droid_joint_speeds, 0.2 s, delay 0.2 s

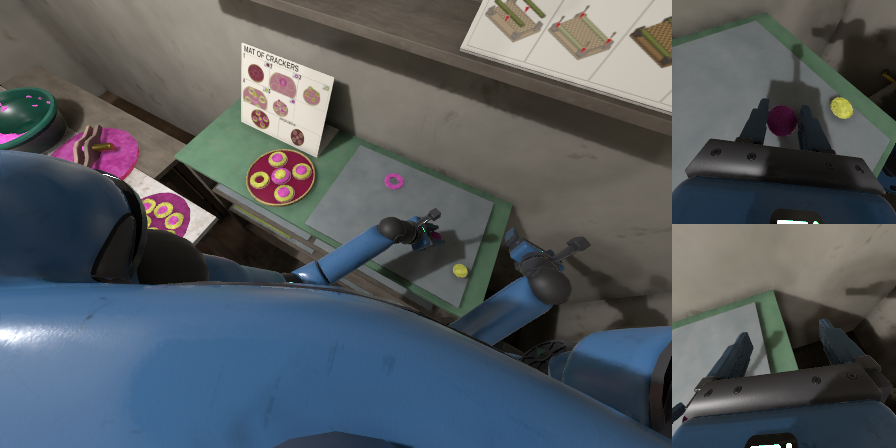R joints 40 -11 130 13 -67 166, 443 -460 159, 73 -34 -59, -43 -91 0, 94. L joints -45 7 93 21 -49 155, 445 -234 73, 36 -74 -57, -90 -44 0, 42. Torso joints 668. Camera 89 15 772, 41 11 -91, 25 -97 0

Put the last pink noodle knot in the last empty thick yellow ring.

[0.00, 0.00, -0.01, 0.01, 0.00, 0.00, 0.00, 0.21, -0.40, 0.48, -0.32, 0.00, 0.39, 0.56, 0.000]
